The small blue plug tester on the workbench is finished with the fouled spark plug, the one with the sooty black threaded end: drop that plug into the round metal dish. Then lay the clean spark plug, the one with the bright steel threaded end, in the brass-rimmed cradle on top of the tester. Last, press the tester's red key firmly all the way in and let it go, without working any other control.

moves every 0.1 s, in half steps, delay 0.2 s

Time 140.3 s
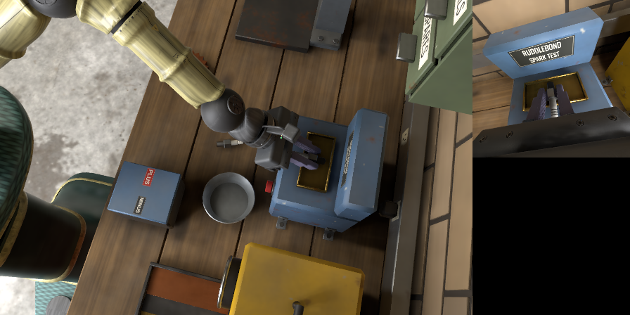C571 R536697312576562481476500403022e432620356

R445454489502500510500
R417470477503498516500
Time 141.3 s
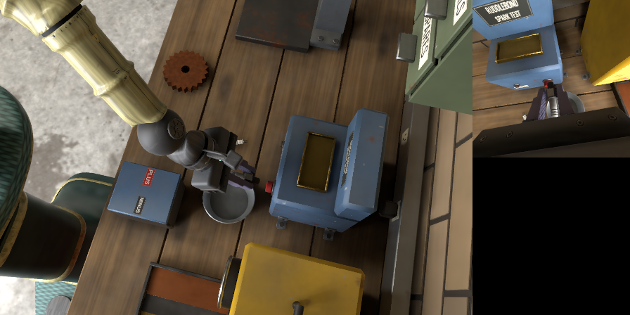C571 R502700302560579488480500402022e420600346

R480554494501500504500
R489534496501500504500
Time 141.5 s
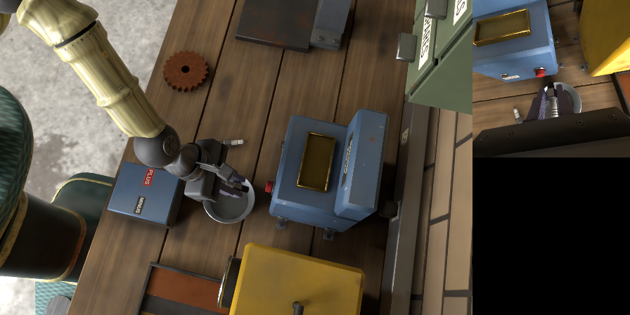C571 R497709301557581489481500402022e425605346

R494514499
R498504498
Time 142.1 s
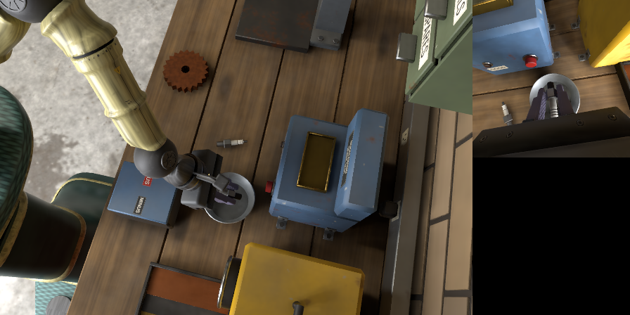C571 R494718299555583490481500402022e429611347

R506540501
R510552500
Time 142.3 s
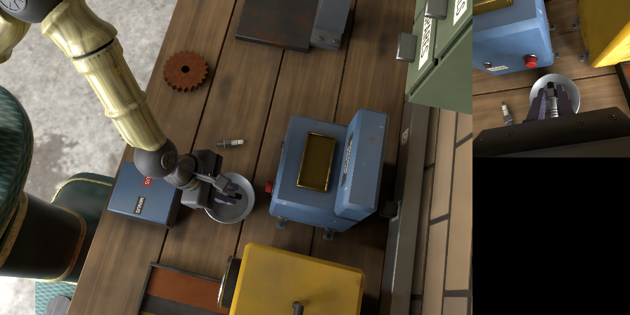C571 R494718299555583490481500402022e429611347

R508552500
R504542501
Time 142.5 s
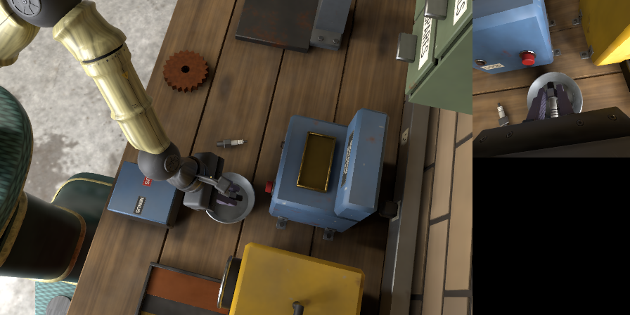C571 R495723300555583490481500402022e431614348

R504528501500500498518
R502512500
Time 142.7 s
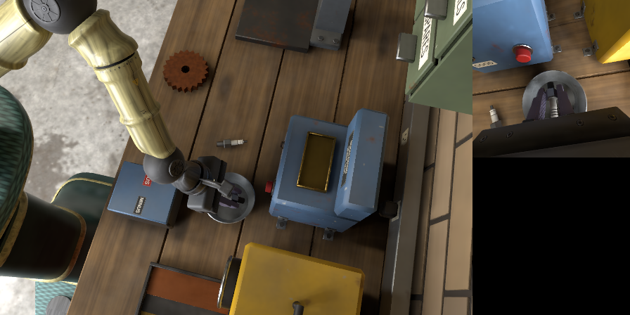C571 R496729300555583490481500402022e435620350

R500502500500500500500
hold
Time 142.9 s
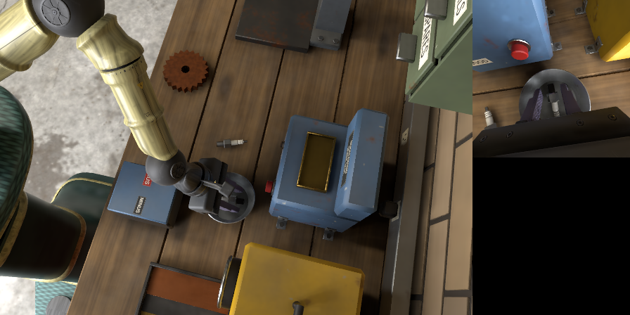C571 R496732300555583490481500402040e436623351

hold
hold
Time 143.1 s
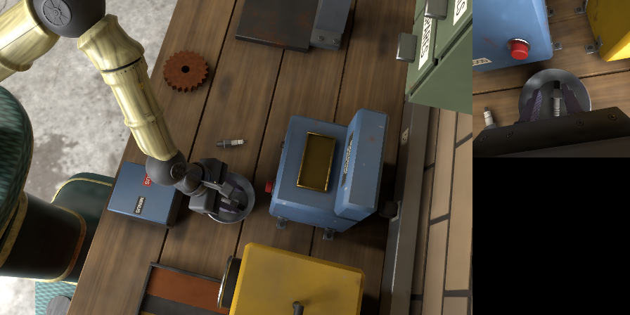C571 R496732300555583490481500402040e437624351

hold
R498478500
R495452503
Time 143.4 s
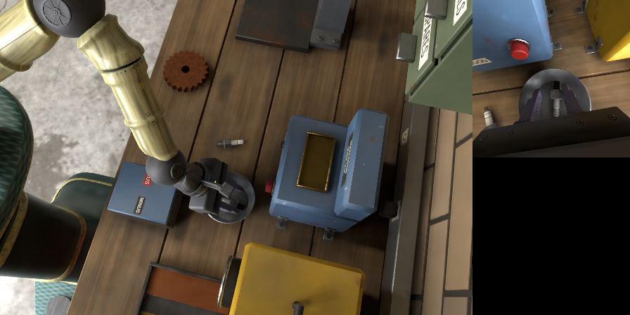C571 R496732300555583490481500402040e437624351

R487432515499496496500
R480428533499490494500
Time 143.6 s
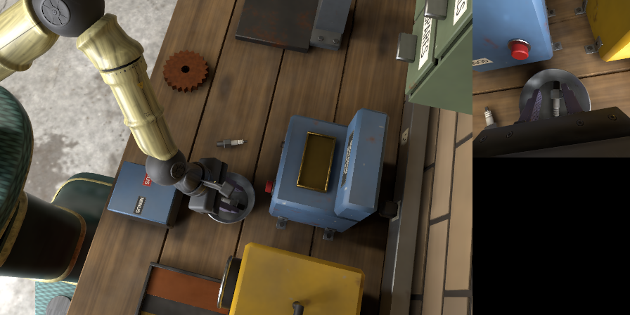C571 R496730300555583490481500402040e436622350

R477452564499484488500
R474484587498478482505
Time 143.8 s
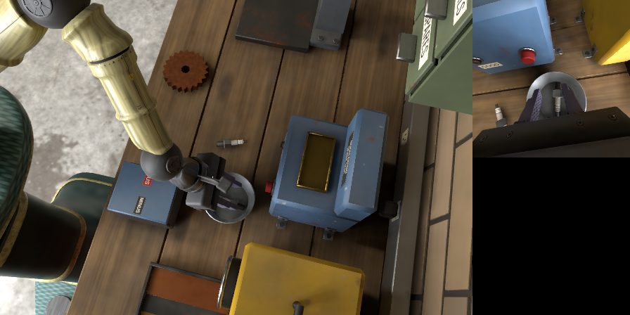C571 R496725300556582490481500402040e432616351

R472504596498476480500
R473508594500476480504
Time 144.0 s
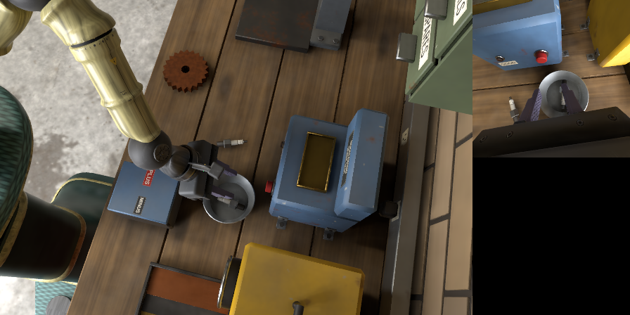C571 R493717307560580493488501401040e427611355

R474510579500478482500
R479510562501482484500
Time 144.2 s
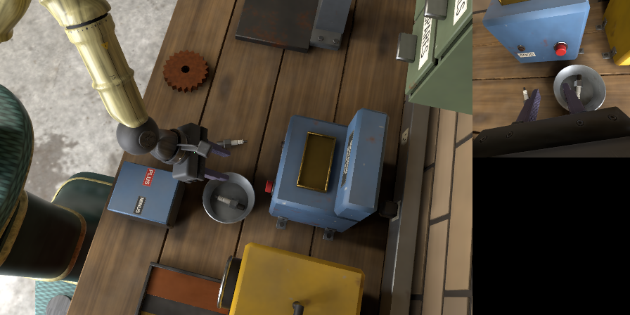C571 R490717319566575498497500400045e425613364

R487508546502488489500
R492506530501492494500
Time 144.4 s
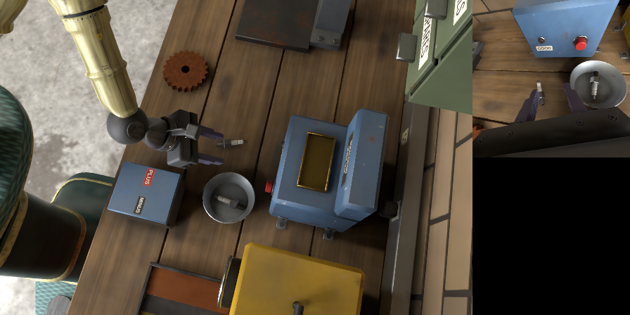C571 R487718328571570504506500400049e423617372

R497502515
hold
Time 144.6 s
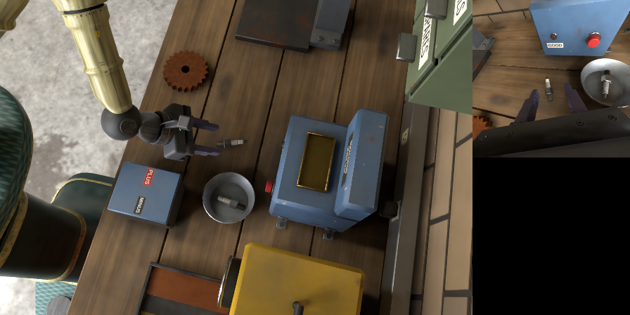C571 R485719333574567508511500401049e422619375

hold
R498500502
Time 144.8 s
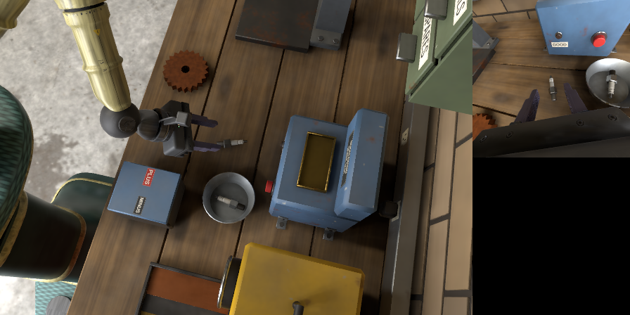C571 R485719334575566509512500401049e422620377

R499500504
hold
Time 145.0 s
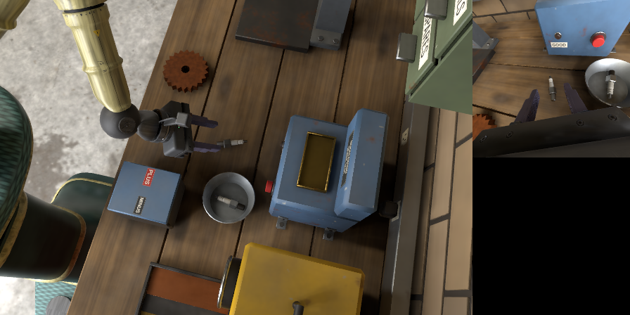C571 R485719334575566509512500401049e422620376

hold
hold
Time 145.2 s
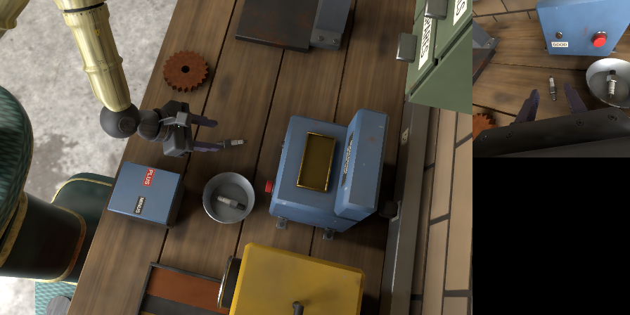C571 R485719335575566510513500401049e422620377

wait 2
R500502498
hold
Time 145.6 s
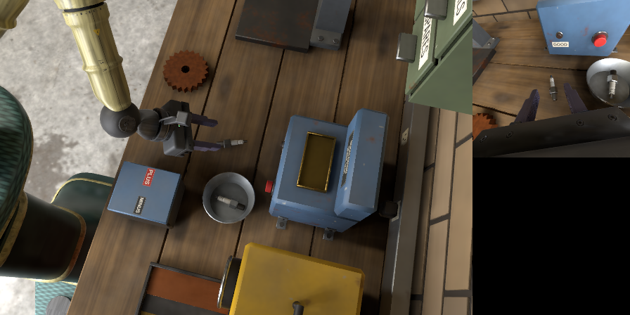C571 R485719335575566510513500401049e422620377

R500500498
hold
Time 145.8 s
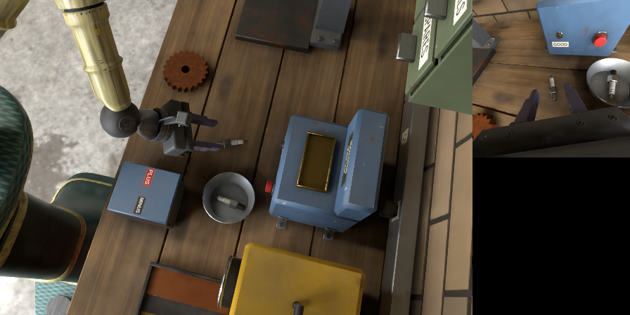C571 R485719335575566510513500401049e422620377

hold
R509522504500502500497
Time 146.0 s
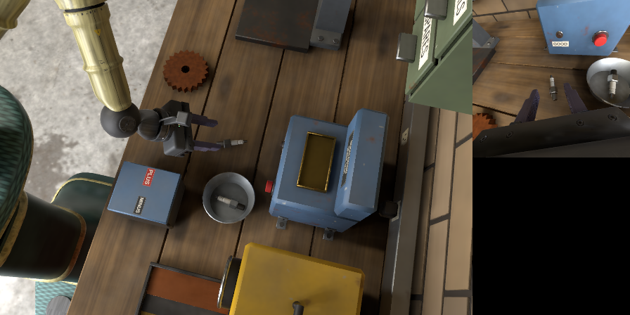C571 R485720335575566510513500401049e422621377

R520546506e522544508
R528558506500502500500e528554506
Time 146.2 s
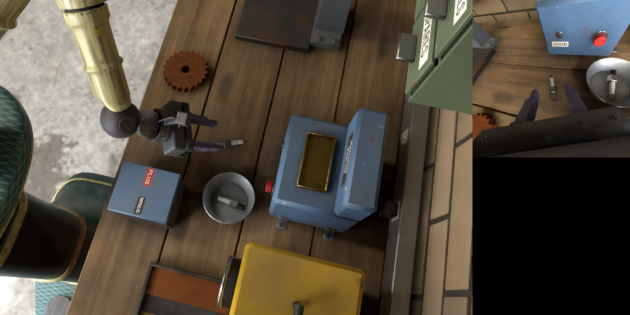C571 R485720335575566510513500401049e422621377

R528554504e526554507
R523542503500502500500e519544504
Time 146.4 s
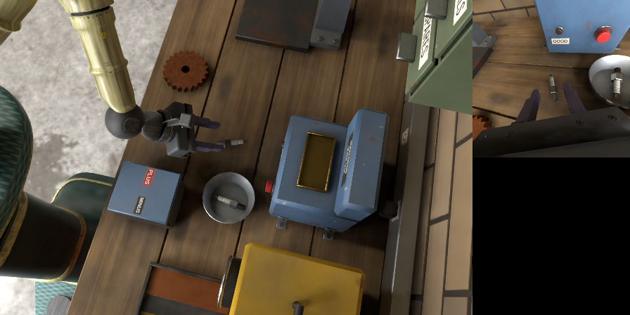C571 R486724335575566509512500401046e424625378

R517530502
R508514500
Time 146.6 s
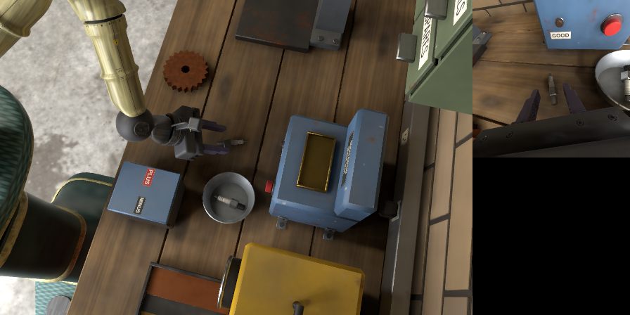C571 R490731336575566508511500401046e427631378

hold
hold
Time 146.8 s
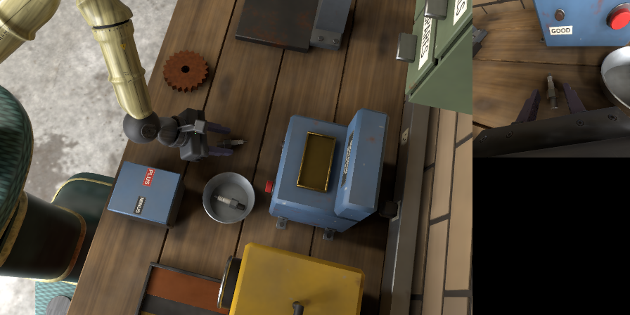C571 R492734336575566508510500401046e429635379

R500500500500500500460
R500500500500500500460
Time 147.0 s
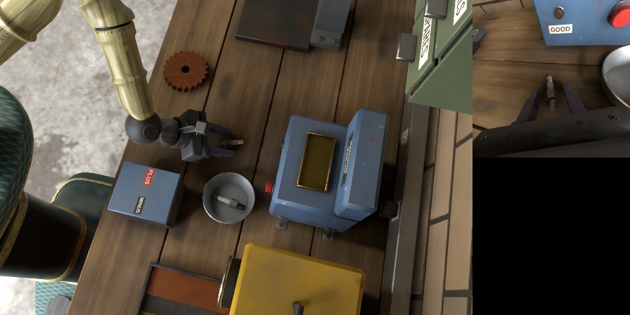C571 R492735336575566508510500401046e429635379

R500498500500500500466
R500498500
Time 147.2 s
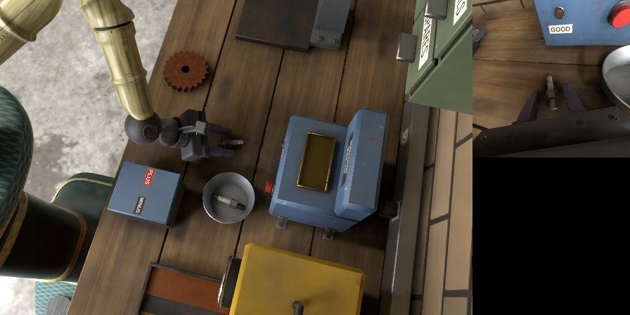C571 R492735336575566508510500401034e429635379

hold
hold
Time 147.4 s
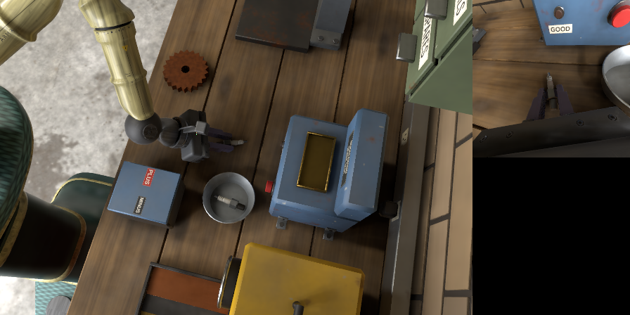C571 R492735336575566508510500401022e429635379

R496478499
R494452499
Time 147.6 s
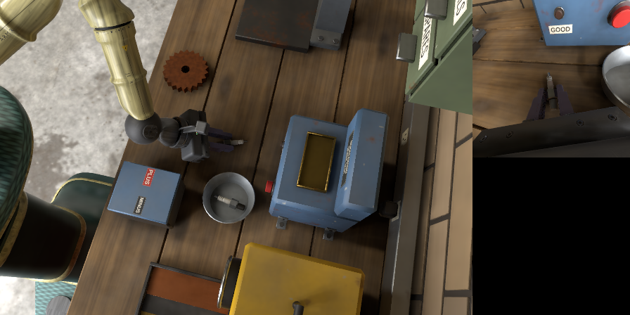C571 R492735336575566508510500401022e429635379

R499426494500496498500
R508412488498494498500
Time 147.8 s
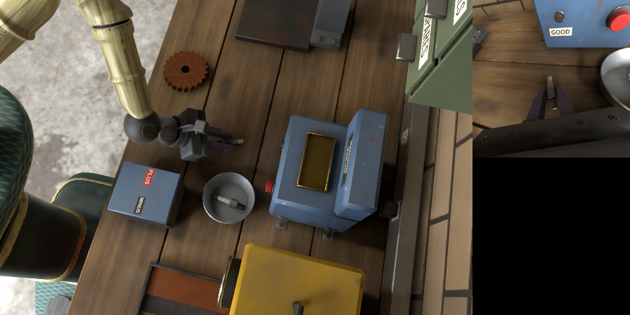C571 R492732336575566508511500401022e428634378

R527410482498488498500
R542412477496482499500e487428439
